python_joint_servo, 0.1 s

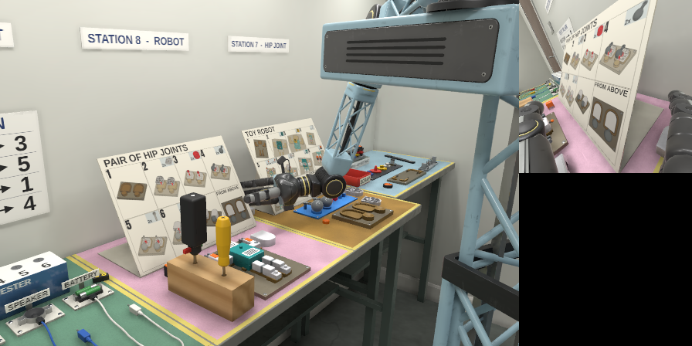R joints 24 95 14 76 -104 -71 117, 728 123 98, 25 96 -13, 92 -28 -27, 152, tips 0 -112 163, 30 110 169, 0 126 155, -30 126 155. Torso joints 821. Camera -384 599 510, 87 -42 -27, -43 -90 1
arm.servo_j([0.421, 1.665, 0.240, 1.331, -1.821, -1.236, 2.038])
arm.gripper.move(0.152)
arm.move_thumb(0.000, -0.112, 0.163)
arm.move_index(0.030, 0.110, 0.169)
arm.move_middle(0.000, 0.126, 0.155)
arm.move_ring(-0.030, 0.126, 0.155)
torso.move(0.821)

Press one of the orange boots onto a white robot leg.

arm.servo_j([0.420, 1.669, 0.240, 1.326, -1.820, -1.237, 2.038])
arm.move_thumb(0.000, -0.113, 0.163)
arm.move_index(0.030, 0.109, 0.169)
arm.move_middle(0.000, 0.126, 0.156)
arm.move_ring(-0.030, 0.126, 0.156)
